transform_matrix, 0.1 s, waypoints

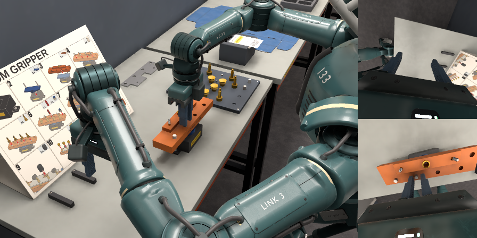R 436 27 91, 0 0 -100, 0 -100 0, 18. L 435 362 171, 1 1 -100, 100 -2 1, 76. Base. Camera 75 758 699, 37 -71 -60, -89 -46 0
right matrix: 1.000 0.002 0.000 0.436 0.002 -1.000 0.000 0.027 0.000 0.000 -1.000 0.091; gripper: 0.018
left matrix: 0.020 1.000 0.011 0.435 1.000 -0.020 0.015 0.362 0.015 0.011 -1.000 0.171; gripper: 0.076
base: 0.000 0.000 0.000

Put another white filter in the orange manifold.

right matrix: 1.000 0.003 -0.003 0.426 0.003 -1.000 -0.001 -0.047 -0.003 0.001 -1.000 0.097; gripper: 0.024
left matrix: 0.020 1.000 0.014 0.435 1.000 -0.020 0.011 0.362 0.012 0.014 -1.000 0.171
base: 0.000 0.000 -0.001
